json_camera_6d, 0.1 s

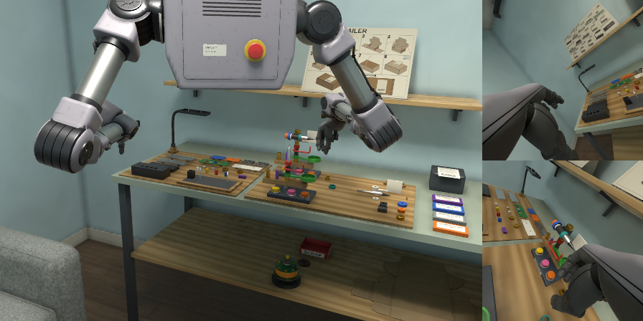R 315 -43 1585, -10 96 27, -22 -28 93, 31, tips 15 24 124, 22 69 125, 5 70 125, -11 40 66, -27 37 60. L -385 -75 1355, -8 67 74, 9 74 -67, 96, tips 15 12 123, 26 -105 124, 5 -106 125, -16 -106 122, -40 -102 103. Base. Camera 1377, 2 -95 -30
{"right": {"position": [0.315, -0.043, 1.585], "rotation": [-0.971, -0.036, -0.236, -0.217, -0.282, 0.935], "gripper": 0.031, "thumb": [0.015, 0.024, 0.124], "index": [0.022, 0.069, 0.125], "middle": [0.005, 0.070, 0.125], "ring": [-0.011, 0.040, 0.066], "little": [-0.027, 0.037, 0.060]}, "left": {"position": [-0.385, -0.075, 1.355], "rotation": [0.993, -0.013, 0.118, 0.089, 0.741, -0.665], "gripper": 0.096, "thumb": [0.015, 0.012, 0.123], "index": [0.026, -0.105, 0.124], "middle": [0.005, -0.106, 0.125], "ring": [-0.016, -0.106, 0.122], "little": [-0.040, -0.102, 0.103]}, "base": [0.000, 0.000, 0.000]}

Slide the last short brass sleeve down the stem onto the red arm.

{"right": {"position": [0.359, -0.037, 1.618], "rotation": [-0.984, -0.049, -0.169, -0.148, -0.293, 0.945], "gripper": 0.031, "thumb": [0.015, 0.024, 0.124], "index": [0.023, 0.069, 0.125], "middle": [0.005, 0.070, 0.125], "ring": [-0.011, 0.040, 0.066], "little": [-0.027, 0.038, 0.059]}, "left": {"position": [-0.385, -0.075, 1.355], "rotation": [0.993, -0.012, 0.120, 0.089, 0.741, -0.665], "gripper": 0.096, "thumb": [0.015, 0.012, 0.123], "index": [0.026, -0.105, 0.124], "middle": [0.005, -0.106, 0.125], "ring": [-0.016, -0.106, 0.122], "little": [-0.040, -0.102, 0.103]}, "base": [0.000, 0.000, 0.000]}
